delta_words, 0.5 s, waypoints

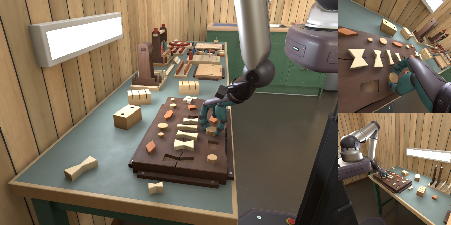R 134 376 660, -2 100 0, -62 -1 78, 28, tips 16 27 124, 24 70 125, 7 70 125, -10 43 56, -22 42 50. Base. Camera 429, 0 43 90, 100 1 0

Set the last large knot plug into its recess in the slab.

R down 1 open 11t500495501i500505500m500506500r500499500l501500501 B500500500
